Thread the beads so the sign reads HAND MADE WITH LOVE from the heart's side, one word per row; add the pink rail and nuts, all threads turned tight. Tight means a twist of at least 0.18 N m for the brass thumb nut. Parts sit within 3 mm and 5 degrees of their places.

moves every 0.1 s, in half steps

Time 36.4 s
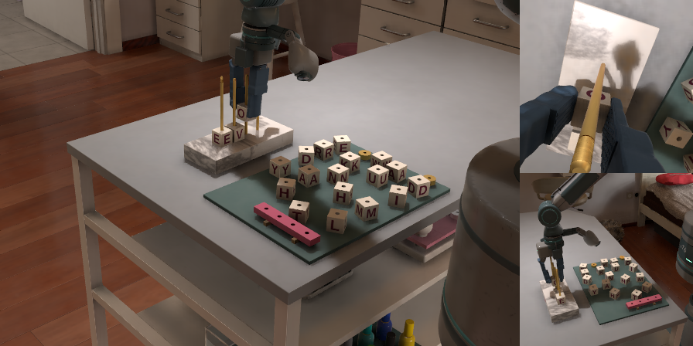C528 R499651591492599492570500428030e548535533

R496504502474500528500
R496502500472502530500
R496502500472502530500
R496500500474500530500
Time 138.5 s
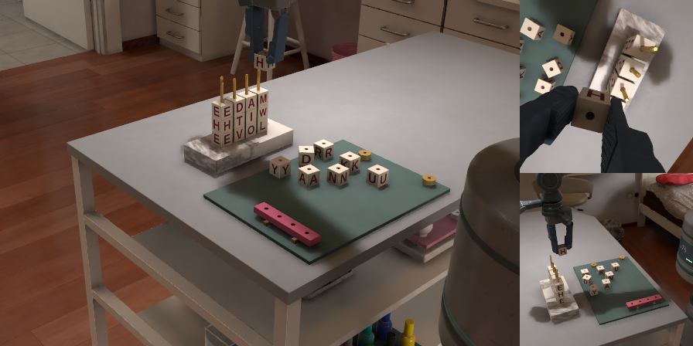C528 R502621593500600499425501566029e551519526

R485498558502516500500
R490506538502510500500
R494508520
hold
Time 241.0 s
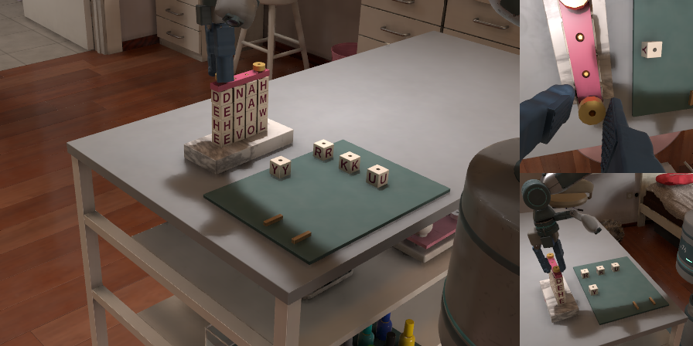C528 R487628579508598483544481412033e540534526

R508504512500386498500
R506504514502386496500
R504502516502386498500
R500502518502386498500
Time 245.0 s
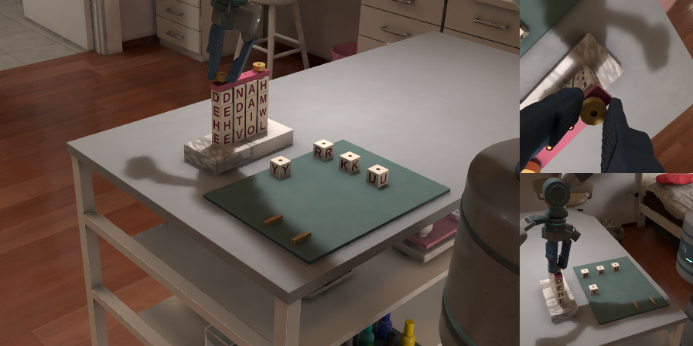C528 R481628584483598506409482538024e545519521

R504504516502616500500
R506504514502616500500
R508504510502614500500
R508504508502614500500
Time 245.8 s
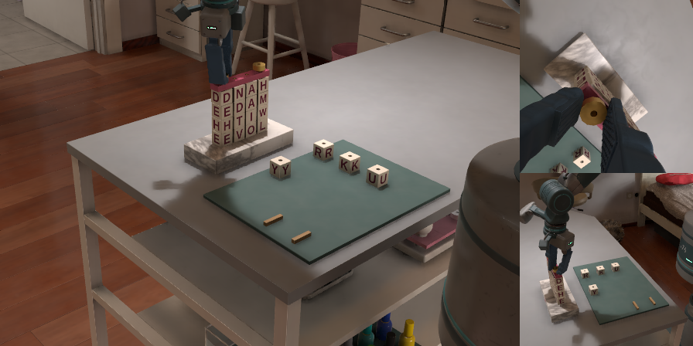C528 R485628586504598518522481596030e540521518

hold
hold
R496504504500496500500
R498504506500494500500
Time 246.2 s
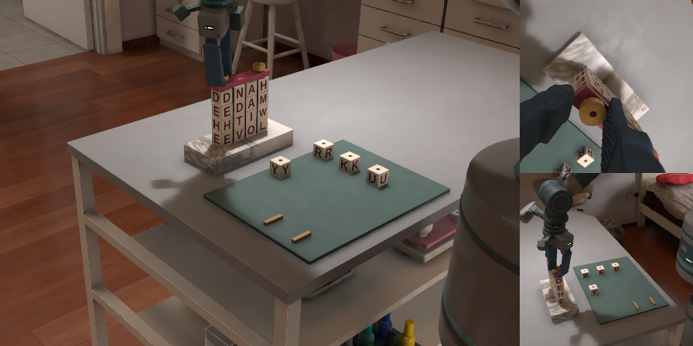C528 R485628586505598518523481595033e540522518

R496502508500478500500
R492502506500456500500
R486502502500428500500
R482504500500404500500
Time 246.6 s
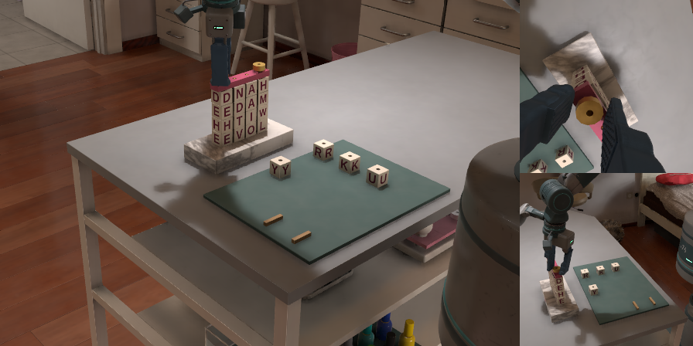C528 R484628587499598519494481598033e541520518

R480504496500388500500
R482504494500384500500
R484502492500384500500
R486502488500384500500
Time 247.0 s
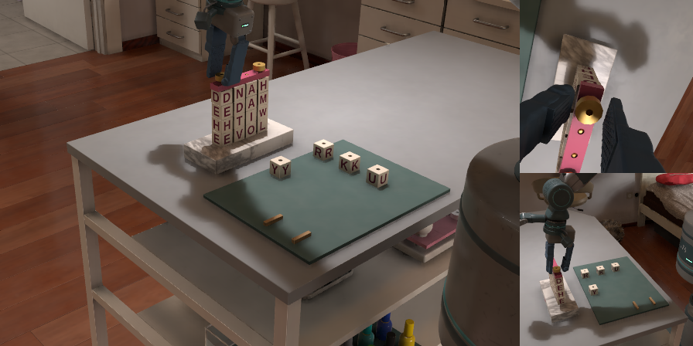C528 R481628585486598513425482564033e544518519

R488504486500384500500
R492504484498382500500
R496504484498378500500
R500504484498378500500
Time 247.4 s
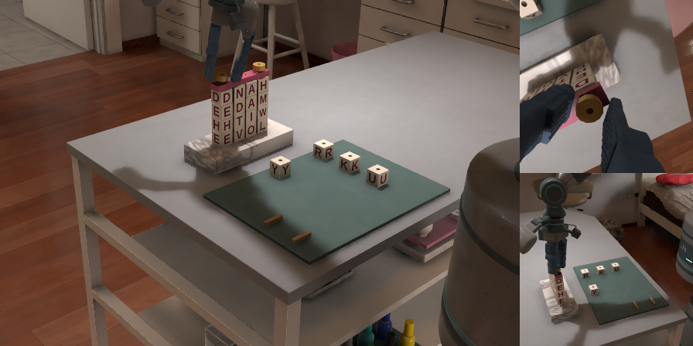C528 R480628582482598498403482486033e545521522

R502504484498378500500
R506504486498378500500
R510504490498378498500
R514504494498378498500
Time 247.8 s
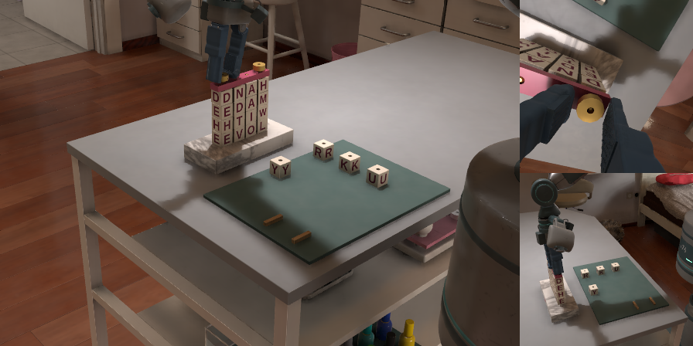C528 R482628579489598485448482417033e543527525

R514504496498378498500
R514504498498378498500
R514504502500378498500
R514504506500378498500
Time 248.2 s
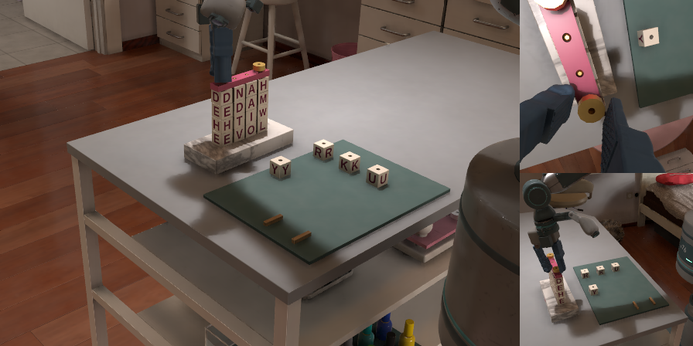C528 R486628578505598482530481407033e540533526

R512504512500380498500
R508504514500380496500
R506504518502378496500
R502502518502378498500
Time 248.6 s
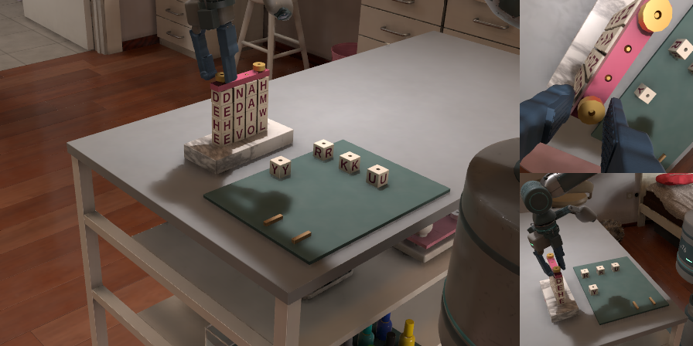C528 R488628581517598492591481463033e537534524

R498502518502390498500
R496502514502412498500
R494502510502442498500
R496504506500472500500
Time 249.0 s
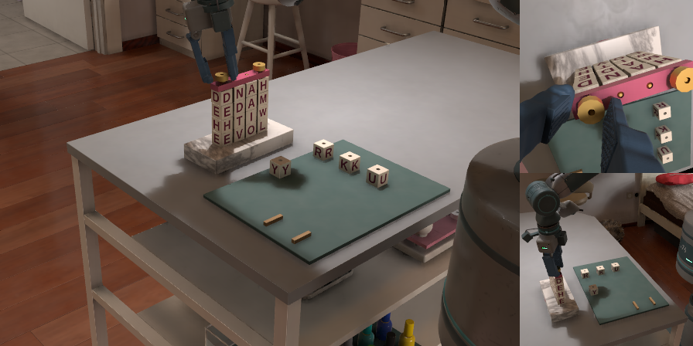C528 R489628584519598505595481525033e537530521

R496504504
hold
hold
R492502502502496500500
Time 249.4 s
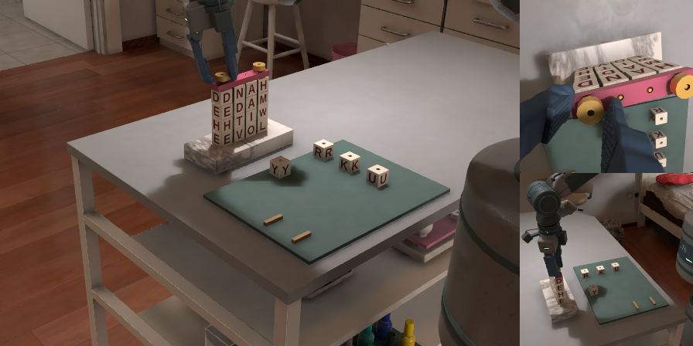C528 R489628584518598505594481528033e537530521

R488502502500490500481
R490504502500490500500
hold
hold
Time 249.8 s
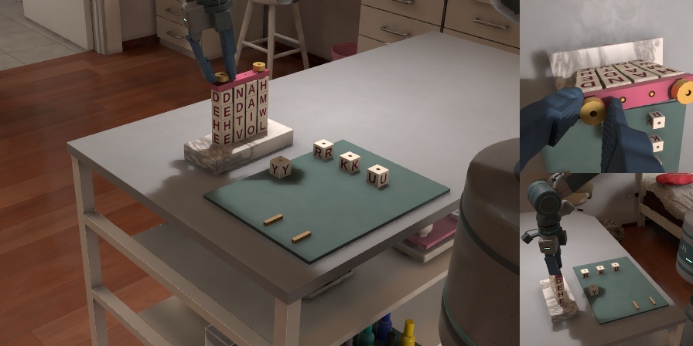C528 R488628584518598507593481533024e537530521

hold
hold
R496504500500504500500
R496504498500524500500
R496504494500550500500
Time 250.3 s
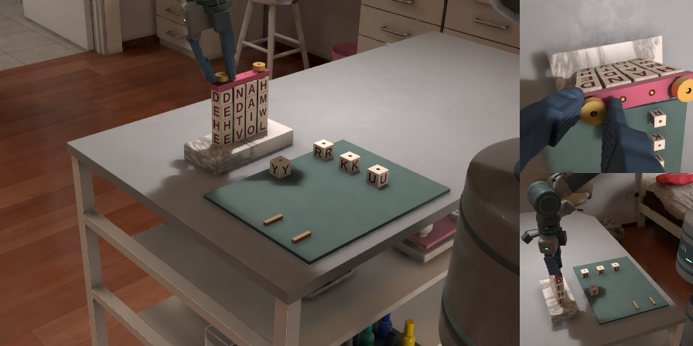C528 R488628584518598506594481527024e537530521

R496504490500582500500
R494504488498606500500
R490504488498618502500
R488504488500620502500
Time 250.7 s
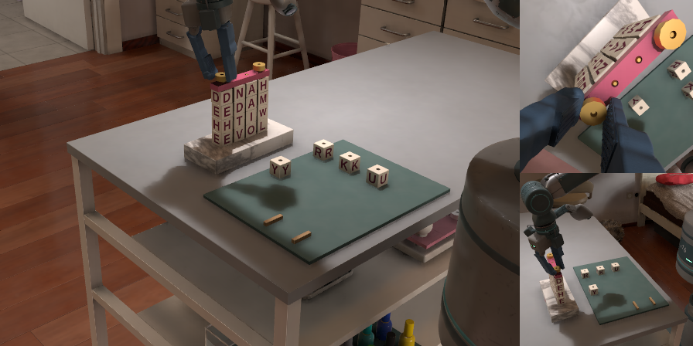C528 R488628581518598493590481461024e537535524

R484504490500620502500
R482504492498620502500
R480504496498618502500
R478504498500618502500
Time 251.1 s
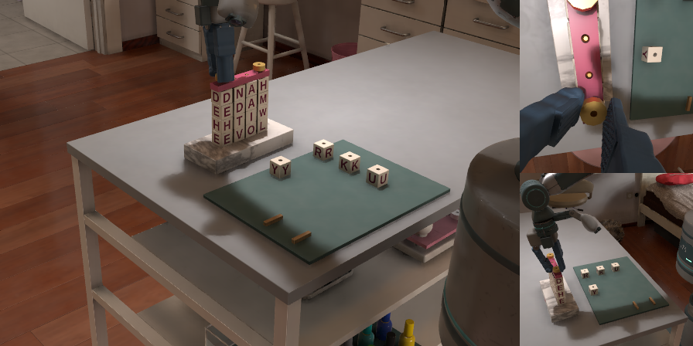C528 R486628579506598482530481407024e540535526

R478504502500620502500
R478504504500620502500
R478504508500620502500
R480504512500618502500
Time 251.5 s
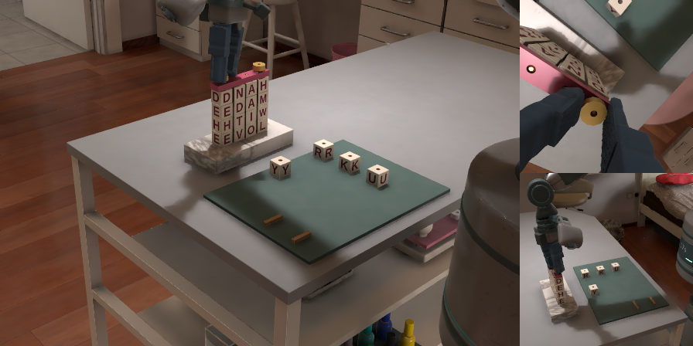C528 R483628579491598484449481416024e543529526

R482504514502618502500
R486504516502620502500
R488504518502620502500
R492504518502618502500
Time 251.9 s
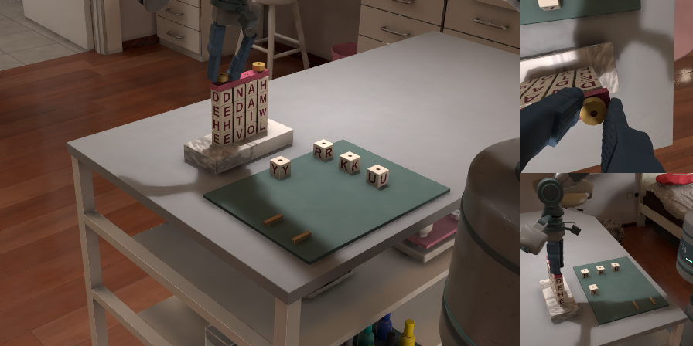C528 R481628582482598496403482483024e545522523

R496504518502616502500
R498504518502614502500
R500504516502614502500
R504504516502614502500
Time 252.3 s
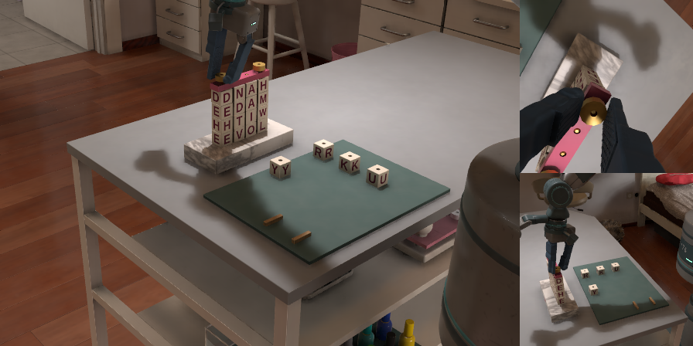C528 R482628584485598511422482559024e544518520

R506504512502614500500
R506504510502612500500
R506504508500598500500
R504504506500578500510
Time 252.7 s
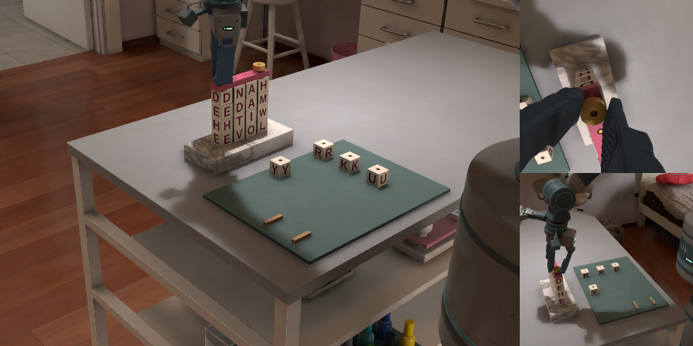C528 R484628586497598518485481597024e542519518

R502504504502548500509
hold
hold
hold
